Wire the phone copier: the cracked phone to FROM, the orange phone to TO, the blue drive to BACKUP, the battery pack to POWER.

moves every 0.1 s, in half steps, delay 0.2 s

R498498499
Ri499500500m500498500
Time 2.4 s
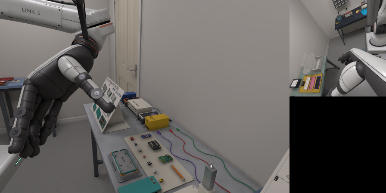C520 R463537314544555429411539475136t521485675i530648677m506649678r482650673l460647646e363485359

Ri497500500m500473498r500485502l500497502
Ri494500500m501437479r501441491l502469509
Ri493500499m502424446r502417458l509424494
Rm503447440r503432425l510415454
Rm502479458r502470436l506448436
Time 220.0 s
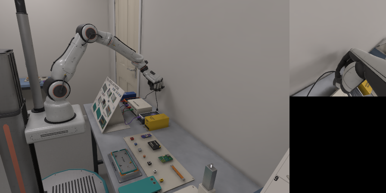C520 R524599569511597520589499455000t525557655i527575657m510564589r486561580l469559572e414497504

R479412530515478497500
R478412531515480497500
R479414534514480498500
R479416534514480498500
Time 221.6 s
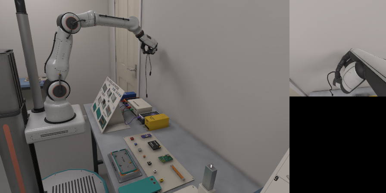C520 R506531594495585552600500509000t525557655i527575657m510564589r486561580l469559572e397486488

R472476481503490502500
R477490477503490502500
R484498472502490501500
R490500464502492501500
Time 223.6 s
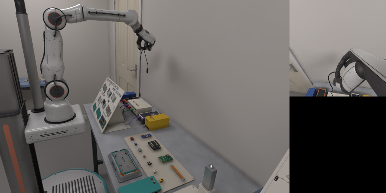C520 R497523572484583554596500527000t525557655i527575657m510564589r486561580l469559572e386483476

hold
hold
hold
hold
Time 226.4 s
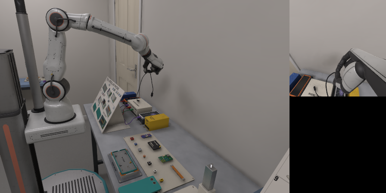C520 R510560537482585549594500535000t525557655i527575657m510564589r486561580l469559572e394484474

R528560445496494499500
R521558453496494499500
R510556462497494498500
R499554466497494498500
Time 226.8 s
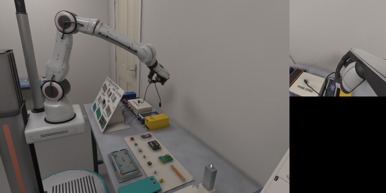C520 R518574523480586546592500540000t525557655i527575657m510564589r486561580l469559572e405487473

R488554470494494498500
R478554476494494498500
R466558481495494496500
R458562482495494496500
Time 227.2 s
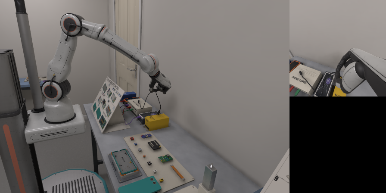C520 R519587515478588543590500544000t525557655i527575657m510564589r486561580l469559572e412489471

R447564484497494498500
R440566486497494498500
R434566487496496499500
R437564486496496499500
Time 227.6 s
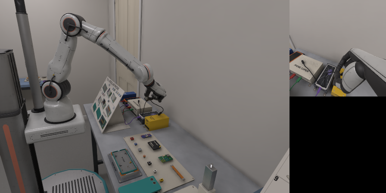C520 R510601511479589539588500548000t525557655i527575657m510564589r486561580l469559572e411489470

R446558488
R456548491
R467538494499498502500
R477530494
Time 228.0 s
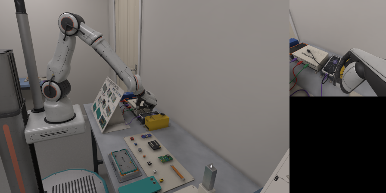C520 R497615508479590537586499550000t525557655i527575657m510564589r486561580l469559572e410489469

R490516497
R496504499
hold
hold
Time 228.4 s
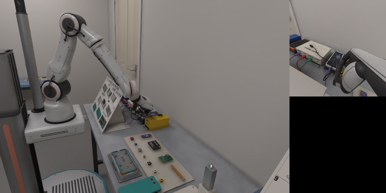C520 R492622507478590537586500551000t525557655i527575657m510564589r486561580l469559572e412489469

hold
hold
R500498500
hold
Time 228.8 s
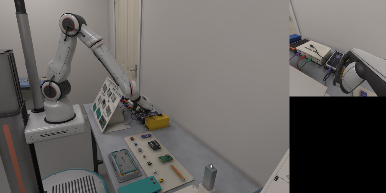C520 R492622507478590536586500551000t525557655i527575657m510564589r486561580l469559572e411489469

hold
hold
Rt500507496i500494496m500500501l500500501
Rt499500498i499502498m500499507r500499502l501498505
Rt499491499i498510499m499497511r500497509l502497510
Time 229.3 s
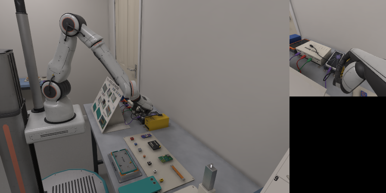C520 R492622507478591536586500551000t525557655i527575657m510564589r486561580l469559572e412489469

Rt500488500i499512500m499499508r500497512l501498507
Ri499510501l500499503
Rm500500503r500500506l500500502
Rt500499500m500500503
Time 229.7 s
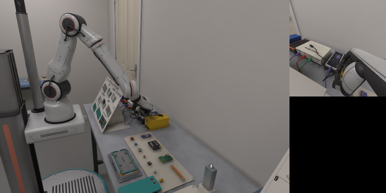C520 R492622507478591536586500551004t524548654i525585656m509562599r486557590l470556581e412489469

Rm500500503l501500502
Ri500499500m500500503l501500502
Rm500500503
R499490502m500500503l500499502
R499470502
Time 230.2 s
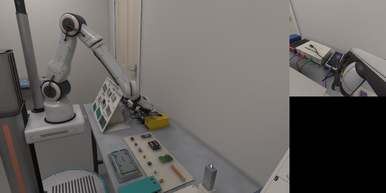C520 R492622507478591536586500551008t524546654i525588657m509561603r486557594l470556584e412489469

R500460500
R501462498499502502500
R508474499499506507500
R516486500498512516500
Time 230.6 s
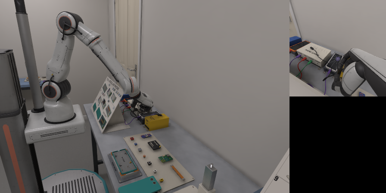C520 R492616507478591536586500551008t524546654i525588657m509561605r486557594l470555585e408488469

R523498500497516523500
R527500501496520525500
R527502501492524524500
R524500501487526523500
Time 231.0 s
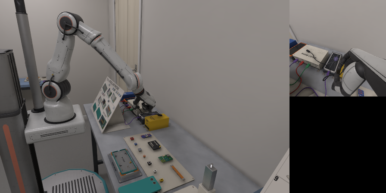C520 R496613507470588537590513542008t524546654i525588657m509561605r486557594l470555585e408488470

R525500504486526522500
R526500503485526519500
R524498501484528518500
R522498502480528515500
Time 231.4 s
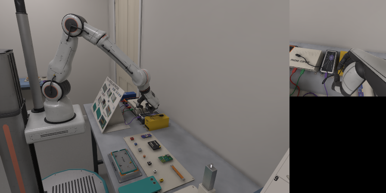C520 R501614507461584536592533522008t524546654i525588657m509561605r486557594l470555585e413490472

R520500503480528512500
R520500503480528510500
R518498504480528510500
R518498504478528508500
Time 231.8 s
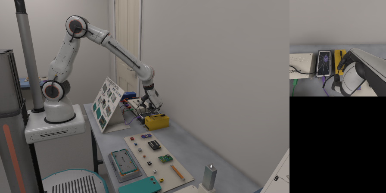C520 R506614508458584534589545497008t524546654i525588657m509561605r486557594l470555585e415491474

R516498502478530506500
R516498502478530503500
R515498504479530501500
R513500505480528500500
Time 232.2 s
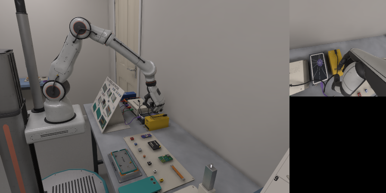C520 R511614508461587530583548470008t524546654i525588657m509561605r486557594l470555585e418492478

R513498505478528498500
R515498504478530496500
R515500504477530494500
R512500504478528493500
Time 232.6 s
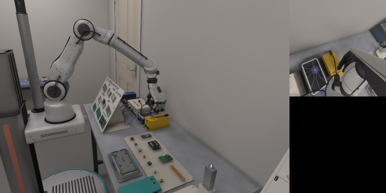C520 R515614508467591524573540445008t524546654i525588657m509561605r486557594l470555585e420494483

R512500504479528491500
R512500504480528490500
R512500504480526487500
R511500506481526485500
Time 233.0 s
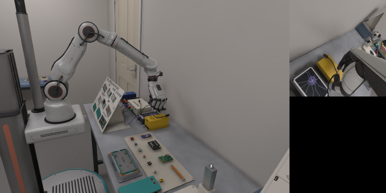C520 R519615508478596515561525425007t524546654i525588657m509561605r486557594l470555585e423496488

R511500506482526481500
R512500504482524481500
R510500503485520483500
R508502503490514487500
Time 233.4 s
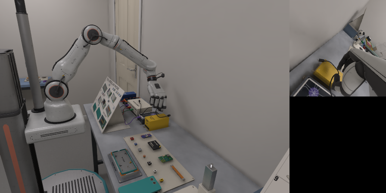C520 R523615509492600504546507412007t524546654i525588657m509561605r486557594l470555585e425499494

R504500501492508491500
hold
hold
hold
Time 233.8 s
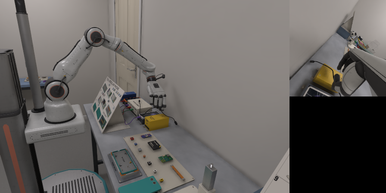C520 R525615509501600496538496407007t524546654i525588657m509561605r486557594l470555585e427502498

hold
hold
R497500498
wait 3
R500480490501500498500
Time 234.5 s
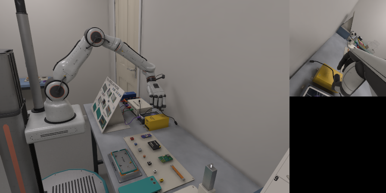C520 R525615509501600496538496407007t524546654i525588657m509561605r486557594l470555585e427502498

R502464481502496497500
R507464478504486495500
R513474480505480494500
R514480483504482495500
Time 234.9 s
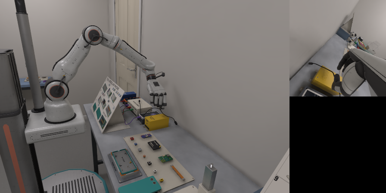C520 R526611507503600497540497408007t524546654i525588657m509561605r486557594l470555585e425500496

R509486489504486495500
R505492494
hold
hold
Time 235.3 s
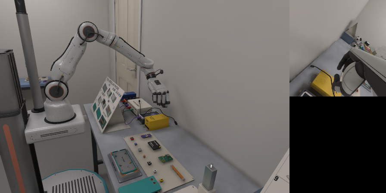C520 R529607504506600501551498414007t524546654i525588657m509561605r486557594l470555585e421496491

hold
R521504506
R543512513500502503500
R550524517501502506500
R546528516502500504500
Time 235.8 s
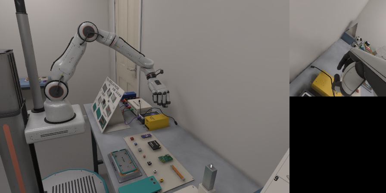C520 R531607505507600501551498414007t524546654i525588657m509561605r486557594l470555585e422497492

R530534511502500501500
R513538505
R503542502501500498500
R500542500
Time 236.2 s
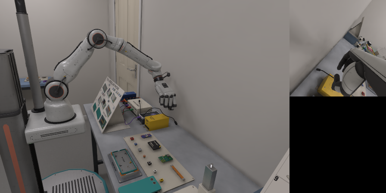C520 R540614508502600502550500414007t524546654i525588657m509561605r486557594l470555585e432505496

R498540499
R498532499
R498526499
R498522499
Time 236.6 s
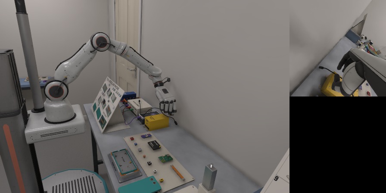C520 R541623509503600502550500414007t524546654i525588657m509561605r486557594l470555585e436509497

R497512498
R498502499
hold
hold
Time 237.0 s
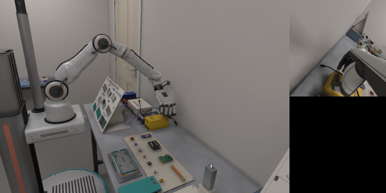C520 R541628508503600502550500414007t524546654i525588657m509561605r486557594l470555585e437510498

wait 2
R498496499t500505500i500494500
hold
R498496499i500499499
Rt500503500
hold
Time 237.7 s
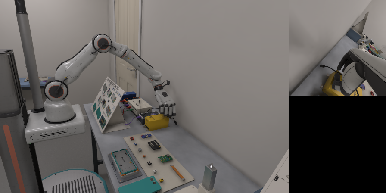C520 R541628508503600502550500414003t524549654i525586658m509561605r486557594l470555585e437510498

R498498499t500503500
Rt500503500
R498496499t500503500
R497484498502500497500t500503500
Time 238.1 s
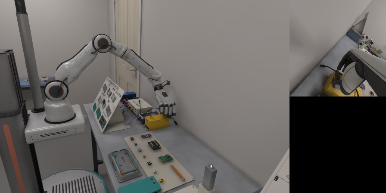C520 R541628509503600502550500414000t524552655i525586656m509561605r486557594l470555585e437510498

R496470499505500494500t500503500
R493456499505500491500t500503500
R490452500505500491500t500503500
R492448501505500494500t500499500i500499500r500500499l501500499
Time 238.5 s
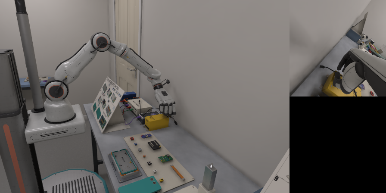C520 R541625509506600504550500414000t524556655i525586656m509561605r486557594l470555585e435508497

R490446500505500494500t500501498i500496499m500500498r500500498l501501498
R486446499505500491500t500502500i500495500m500501500r500500499l500501500
R482448501505500491500l500500501
R477458500505500494500i501496501r500500501
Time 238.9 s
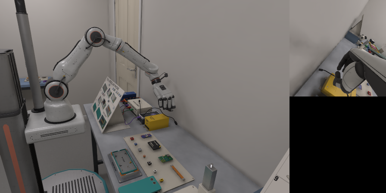C520 R539614509512599507550500414000t524557654i525585656m509561605r486557593l470555584e428501494

R476468499504500495500i501495500m500500501
R470484497502500497500i501495500
R464496497i500494500
R459504494t500503498i500497498m500500499r500500499l500500499
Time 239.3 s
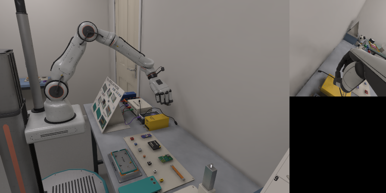C520 R535605509518598511550500414000t525560655i526579657m509562605r486557594l470555585e420495491

R458508492t500503498m500500496r500500496l500501497
R456512491i500498498m500499495l501500496
R457518490499500502500m500500495r500500496l501501496
R460526489499500504500m500500496r500501496l501501497
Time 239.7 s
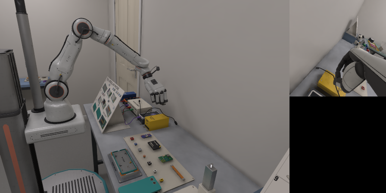C520 R527605508518598511550500414000t524560654i526577657m509562604r486557592l470556584e414492489

R460534489499500504500m500501497l500501497
R460538489498500503500t500502499r499501498
R465538490498500503500
R469538491499500504500m500500499
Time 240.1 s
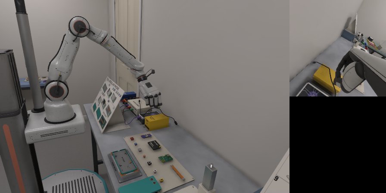C520 R518611506517598510550500414000t524560654i526577657m509562598r486558587l470557579e410490488

R473538492499500504500i500498499
R476538492t500501499
R481536492499500502500
R484530495
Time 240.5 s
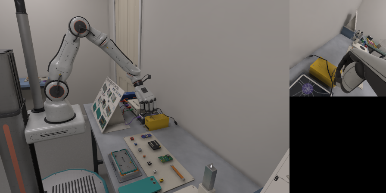C520 R512619504515598509550500414000t524560654i526577657m509562597r486558587l469557578e411491489

R485526496i501499499
R492514497
hold
hold
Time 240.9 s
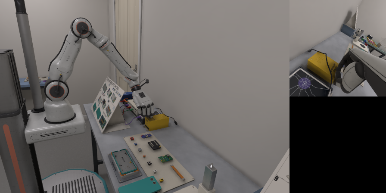C520 R508627503514599508550500414000t524559654i526577657m509562597r486558587l469557578e413492490

hold
R504470488499500502500t501500499i500499499m500500501
R510440477496500505500t500495500i499503500m500499504r500500503l500500502
R528426477492498507500t500490500i499507500m500498506r500499506l501499505
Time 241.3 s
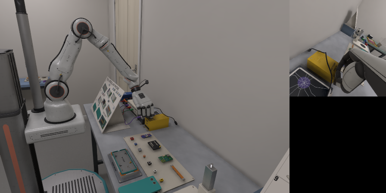C520 R507628503513599508550500414000t524559654i527577657m509562597r486558587l469557578e413492490

R551428487491496508500t500490501i499508501m500498505r500499507l501499506
R575444505490496510500m499500503r500500503l501499504
R589464519489498511500i499502500m499501502r500500502
R595488534487498510500m500501502
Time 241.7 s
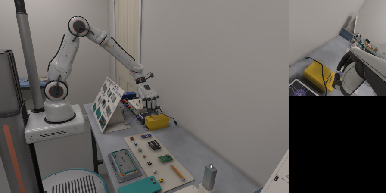C520 R516612499508600503552498415002t524549654i526585657m509560603r486557593l470556584e411490487

R589504539489496507500m500501502
R567520532495496503500
R539530518497498500500
R517542508
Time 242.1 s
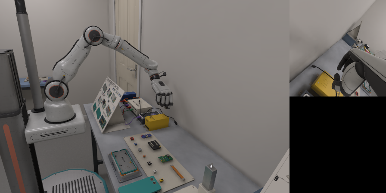C520 R535610506500600495554496416005t525548655i525586657m509561605r486557594l470556585e427501494

R505550504
R500550500
R498544499
R498536499
